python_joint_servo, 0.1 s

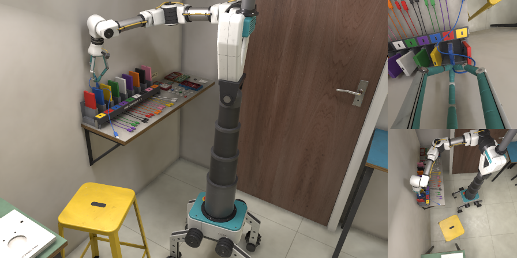R joints 83 12 -92 73 75 -81 24, 711 -2 1048, 17 -3 -98, 77 63 11, 0, tips 0 -5 201, 5 5 200, -5 1 200. Torso joints 522. Base. Camera -278 1327 1737, 27 -81 -52, -94 -34 4
arm.servo_j([1.449, 0.216, -1.613, 1.274, 1.302, -1.418, 0.414])
arm.gripper.move(0.000)
arm.move_thumb(0.000, -0.005, 0.201)
arm.move_index(0.005, 0.005, 0.200)
arm.move_middle(-0.005, 0.001, 0.200)
torso.move(0.522)
base.move(0.000, 0.000, 0.000)

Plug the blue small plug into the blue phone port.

arm.servo_j([1.453, 0.213, -1.614, 1.270, 1.311, -1.422, 0.406])
arm.gripper.move(0.017)
arm.move_thumb(0.000, 0.012, 0.194)
arm.move_index(-0.014, -0.009, 0.191)
arm.move_middle(0.014, -0.008, 0.192)
